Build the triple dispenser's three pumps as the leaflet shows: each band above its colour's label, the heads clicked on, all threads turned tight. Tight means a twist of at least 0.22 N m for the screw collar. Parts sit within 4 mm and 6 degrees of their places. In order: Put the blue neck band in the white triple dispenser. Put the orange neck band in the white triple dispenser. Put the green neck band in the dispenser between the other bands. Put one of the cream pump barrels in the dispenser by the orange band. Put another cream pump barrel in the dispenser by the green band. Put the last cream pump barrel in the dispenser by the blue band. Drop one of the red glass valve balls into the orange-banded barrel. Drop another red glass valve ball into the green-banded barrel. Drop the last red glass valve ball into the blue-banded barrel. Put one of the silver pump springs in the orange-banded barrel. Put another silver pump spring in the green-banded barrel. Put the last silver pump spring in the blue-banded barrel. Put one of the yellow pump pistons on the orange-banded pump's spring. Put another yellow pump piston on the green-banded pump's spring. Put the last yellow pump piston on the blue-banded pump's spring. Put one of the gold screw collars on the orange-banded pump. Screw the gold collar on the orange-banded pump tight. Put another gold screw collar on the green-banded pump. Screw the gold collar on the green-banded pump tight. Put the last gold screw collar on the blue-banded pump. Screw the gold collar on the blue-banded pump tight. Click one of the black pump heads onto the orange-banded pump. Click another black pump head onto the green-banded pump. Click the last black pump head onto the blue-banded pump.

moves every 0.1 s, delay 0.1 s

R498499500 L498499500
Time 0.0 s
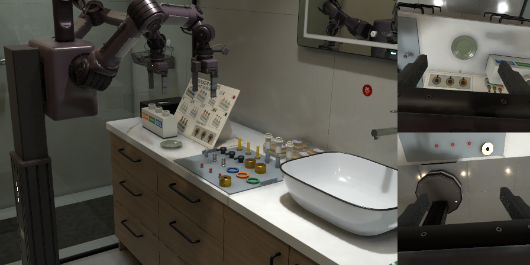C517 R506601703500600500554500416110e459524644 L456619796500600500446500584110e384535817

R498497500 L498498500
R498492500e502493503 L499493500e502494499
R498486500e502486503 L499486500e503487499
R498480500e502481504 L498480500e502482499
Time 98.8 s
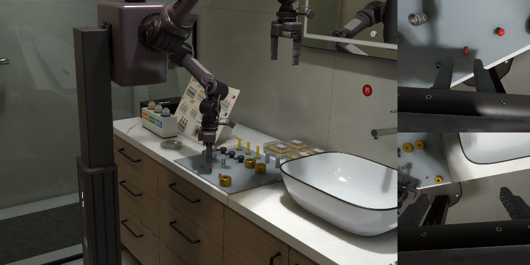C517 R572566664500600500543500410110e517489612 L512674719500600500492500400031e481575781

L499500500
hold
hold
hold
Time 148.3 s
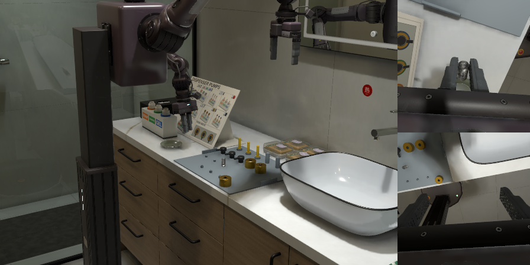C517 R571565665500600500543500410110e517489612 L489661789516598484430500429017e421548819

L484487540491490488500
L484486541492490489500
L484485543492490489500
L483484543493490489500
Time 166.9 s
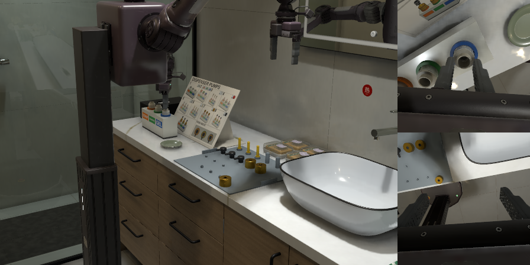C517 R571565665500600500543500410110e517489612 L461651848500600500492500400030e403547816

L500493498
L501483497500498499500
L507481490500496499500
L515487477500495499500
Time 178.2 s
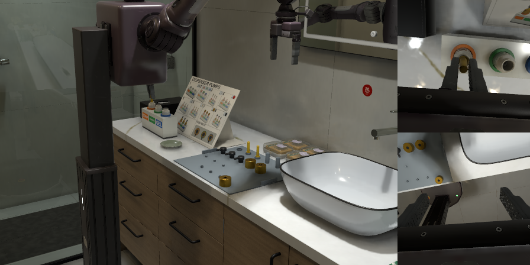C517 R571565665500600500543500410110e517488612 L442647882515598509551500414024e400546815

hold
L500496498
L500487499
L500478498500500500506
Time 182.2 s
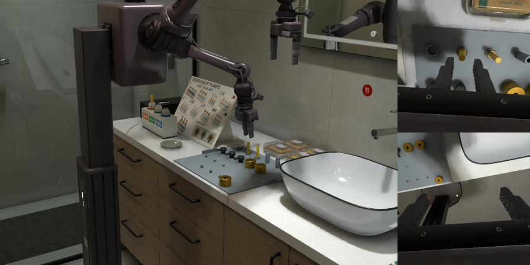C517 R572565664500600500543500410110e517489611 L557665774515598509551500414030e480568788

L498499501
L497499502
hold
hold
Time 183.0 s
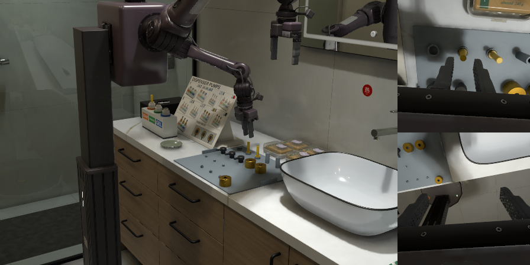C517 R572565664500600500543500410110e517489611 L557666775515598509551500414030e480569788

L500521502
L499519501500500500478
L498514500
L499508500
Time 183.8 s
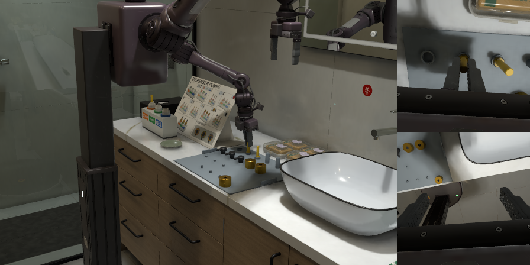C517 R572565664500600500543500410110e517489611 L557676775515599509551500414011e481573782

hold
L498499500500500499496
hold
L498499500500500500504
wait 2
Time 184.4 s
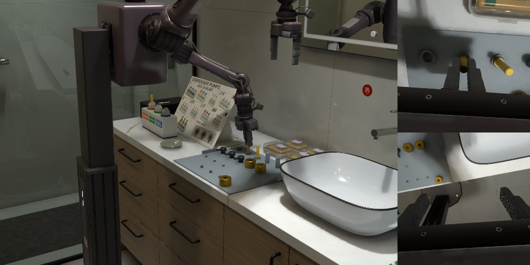C517 R572566664500600500543500410110e517489611 L557676775515598509551500414011e481573783

L498489501
L496479501
L485476503
L473478504e482488528
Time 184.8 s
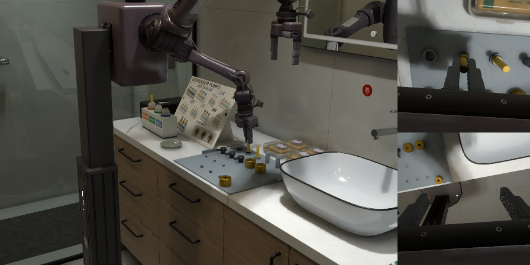C517 R572566664500600500543500410110e517489611 L556670775515598509551500414011e478570789

L461482506
L451486508
L448488509
L449488510
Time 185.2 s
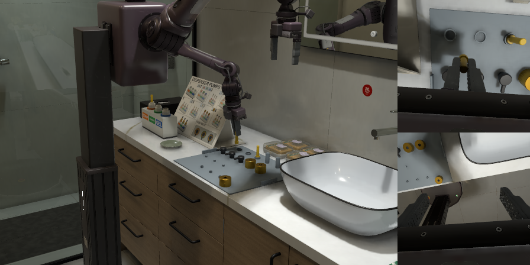C517 R572565664500600500543500410110e517488611 L538662779515598510551500414011e463566804

L450488512
L451487516
L453486520
L455486524
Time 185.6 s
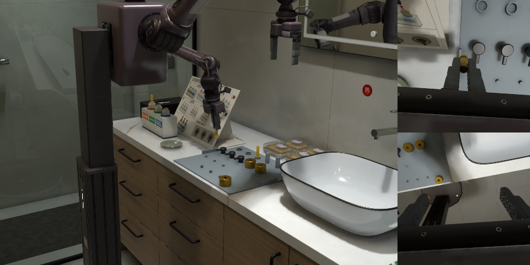C517 R572566664500600500543500410110e517488612 L517657786515598509551500414011e443561815

L458485528
L461485531
L464485534
L466485536
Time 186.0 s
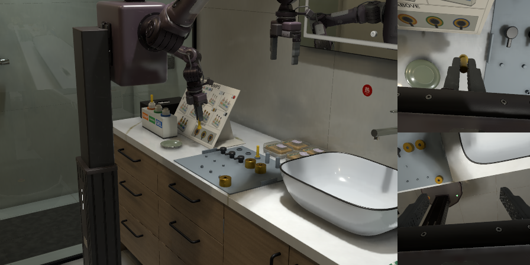C517 R571565665500600500543500410110e517488612 L499650799515598509551500414011e422553819

L468484538
L469484539
L468485539
L468485538
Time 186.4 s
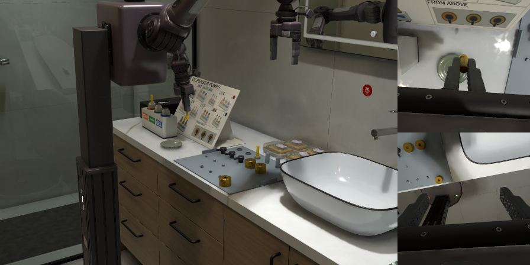C517 R571565665500600500543500410110e517488612 L485644816515598509551500414011e404546817

L469484538
L469485539
L469487539
L468489540
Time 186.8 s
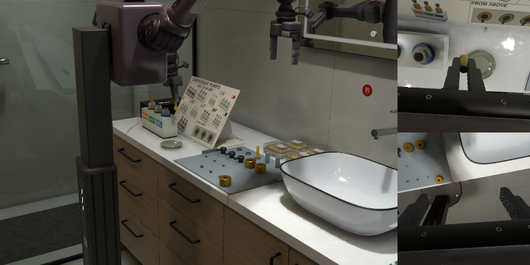C517 R571565665500600500543500410110e517488612 L471637834515598509551500414011e392541812

L468493540
L468497540e493499497
L469502539e497502499
L471505536e502503501
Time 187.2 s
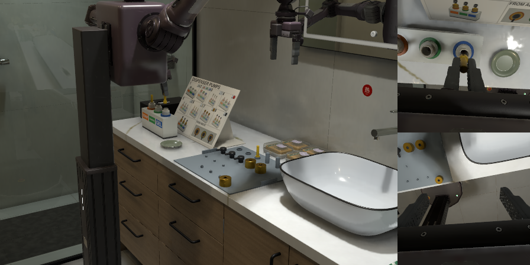C517 R571565665500600500543500410110e517489612 L459635850515598509551500414011e388539810

L477505527
L485504517
L493501507
L498499501
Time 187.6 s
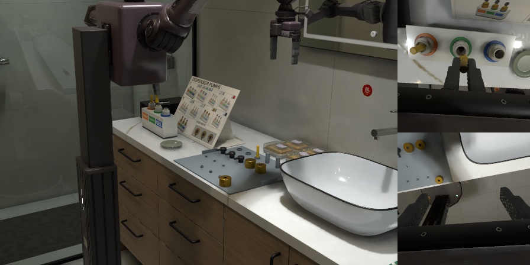C517 R571565665500600500543500410110e517489612 L449638863515598509551500414011e388539810

hold
hold
hold
hold
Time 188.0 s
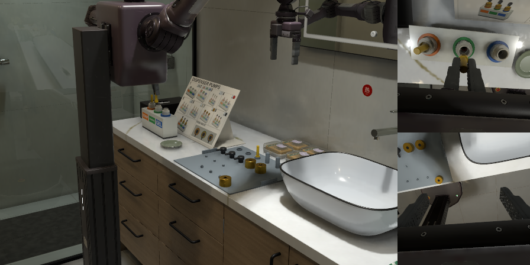C517 R571565665500600500543500410110e517489612 L449638864515598509551500414011e389539810

L500499498
L500498497
hold
hold
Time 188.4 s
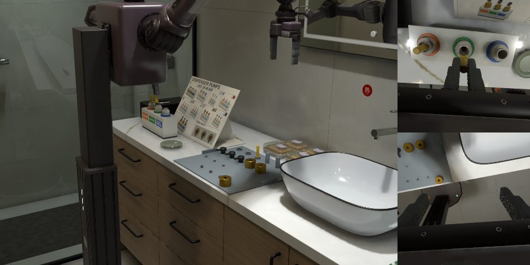C517 R571565665500600500543500410110e517489612 L449638864515598509551500414011e388539810

hold
L505504501
L509508504
L506509503
L502510500
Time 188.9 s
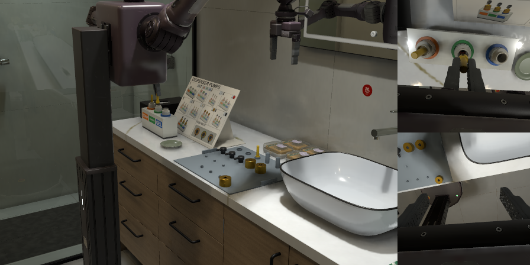C517 R571565665500600500543500410110e517489612 L451640865515598509551500414011e391540812

L500511499
L499512498
L499514498
L499515498
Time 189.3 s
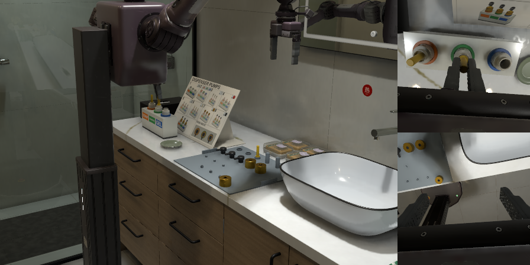C517 R571565665500600500543500410110e517488612 L452644865515598510551500414011e393541813

L499513499
L499509499
hold
hold
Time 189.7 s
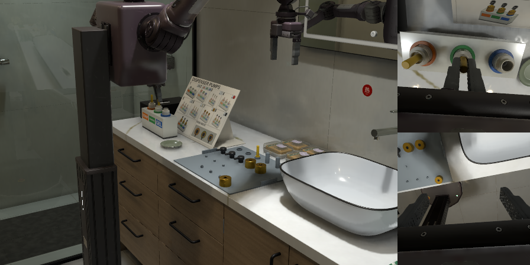C517 R572566664500600500543500410110e518489612 L452647865515598510551500414011e394542813

L498503498
L498501498499501500513
hold
hold
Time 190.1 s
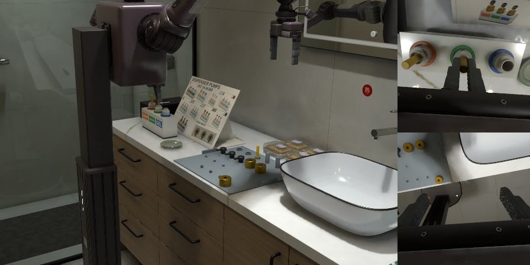C517 R572565665500600500543500410110e518489612 L452647865515598509551500414011e394542813

hold
L500499499
hold
L500496498
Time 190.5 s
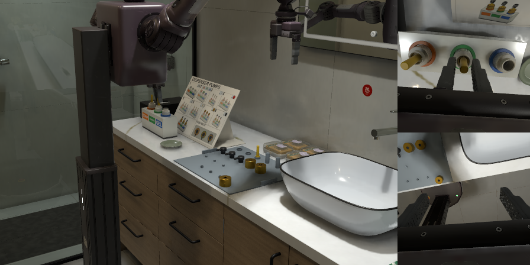C517 R571565665500600500543500410110e517489612 L452647865515598508550500414024e394542813

L499488498
L500479498501500500506
L503475494
L507479487
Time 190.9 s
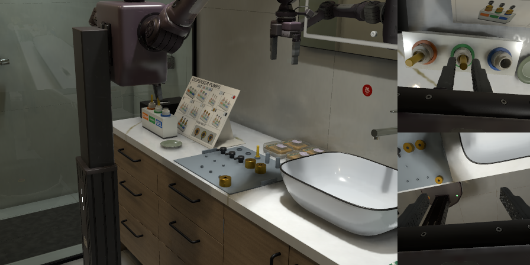C517 R571565665500600500543500410110e517489612 L452641865515598509550500414024e391540812

L517490476500501499500
L525501466500502499500
L529507460
L531509458500501500500
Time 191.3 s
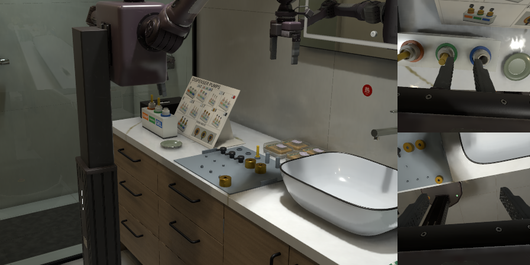C517 R571565665500600500543500410110e517489612 L459638855516598509549500413030e390540811

L530509457500502499500
L530509457501502499500
L530508457501502499500
L530508457
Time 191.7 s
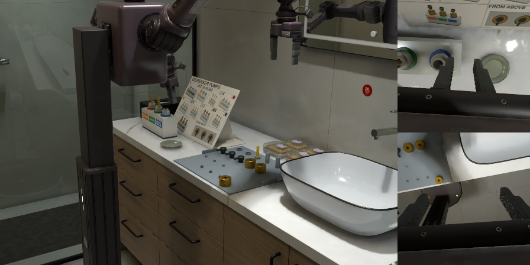C517 R571565665500600500543500410110e517488612 L474643834517598510547500412030e397543814

L531508458500501499500
L532509459500502499500e531512509
L533509460500502499500e536512508
L535508461501502499500e539513507
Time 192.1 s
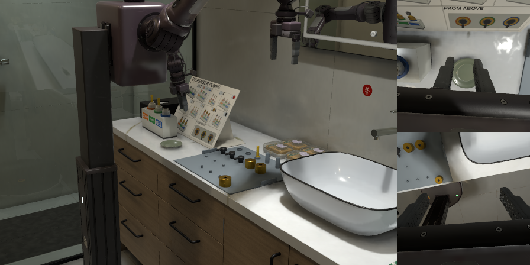C517 R572565665500600500543500410110e517488612 L488647816519598509545500411030e410548818

L535508462501502499500
L536508464500502499500
L538509465
L540509467500501499500
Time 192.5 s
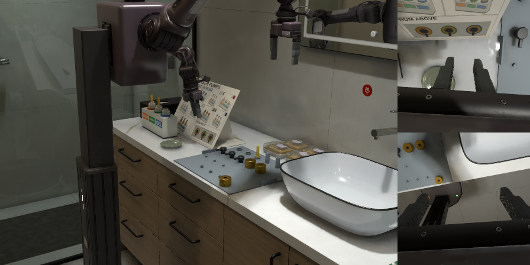C517 R572565665500600500543500410110e517488612 L504651800520598509542500409030e429556818

L541508469501502499500
L542508471501502499500
L543508472500502499500
L543508473500502499500e547510480
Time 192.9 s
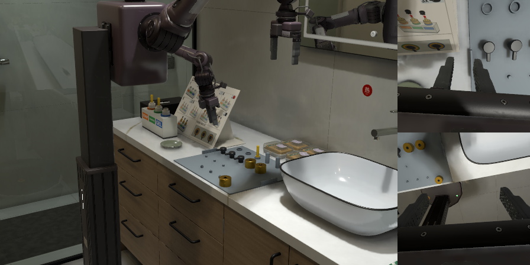C517 R572565665500600500543500410110e517488612 L521655788521597510540500408030e444561814

L543508473
L543508473501501498500
L543508473501502498500
L542508473
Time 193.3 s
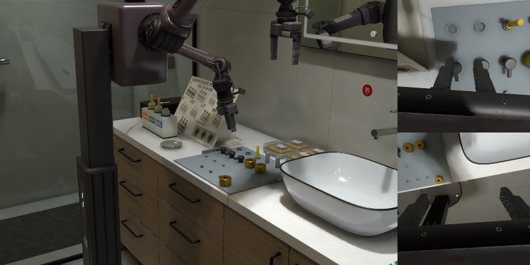C517 R572565664500600500543500410110e517489612 L543660774523597509538500407030e468567800

L542507474500502499500
L539507476
L530505482500501499500
L519503487
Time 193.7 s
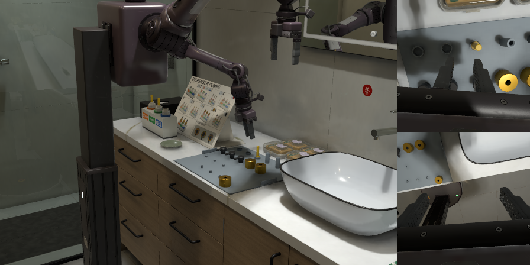C517 R572566664500600500543500410110e517489612 L560663764523597509536500407030e480569788

L508501495
hold
L498499501
hold
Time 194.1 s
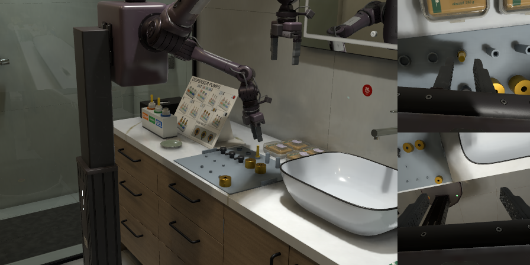C517 R572565664500600500543500410110e517489612 L565664760524597509535500406030e484569781

L499501500
L501508502
L502516503
L501520503
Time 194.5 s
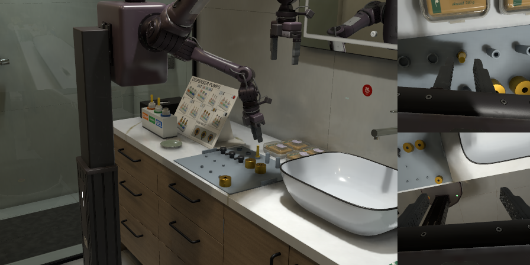C517 R572566664500600500543500410110e517489612 L566667761524597509535500406030e485571779

L499519502501500499478
L498514501
L498509500
hold
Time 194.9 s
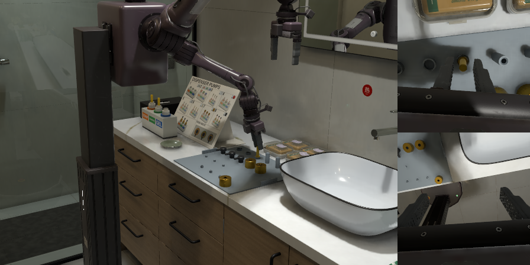C517 R572566664500600500543500410110e517489612 L566674761524597510535501406030e485573776

hold
hold
hold
L498499500499500500496
hold
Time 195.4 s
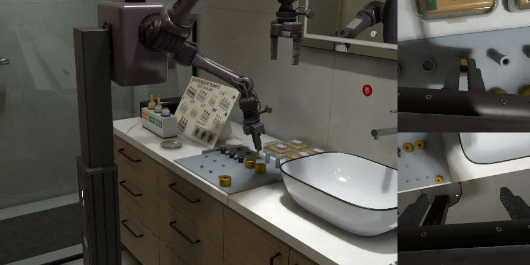C517 R572566664500600500543500410110e517489612 L566675761524597509535500406011e485574775

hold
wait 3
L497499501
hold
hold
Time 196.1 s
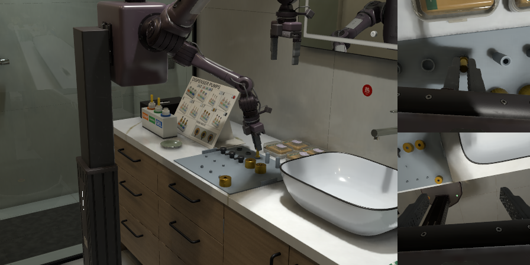C517 R572566664500600500543500410110e517489612 L566675761524597509535500406011e485574776

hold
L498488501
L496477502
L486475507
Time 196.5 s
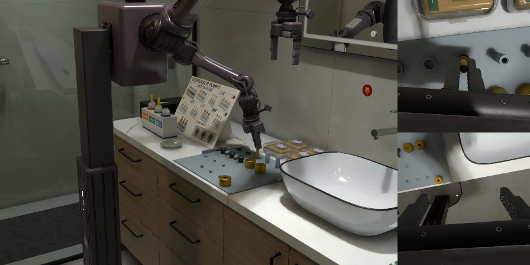C517 R572566664500600500543500410110e517489612 L566671761525597509535500406011e484572779

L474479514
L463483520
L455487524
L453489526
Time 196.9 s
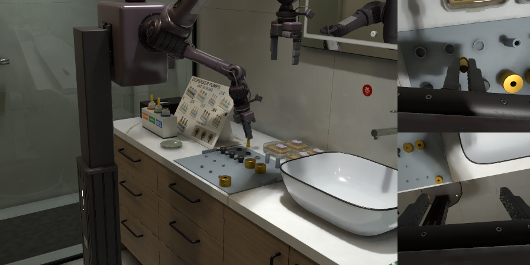C517 R572565664500600500543500410110e517489612 L551663770525596509535500406011e472568796

L453490525
L453489525
L453489525e460485526
L453489525
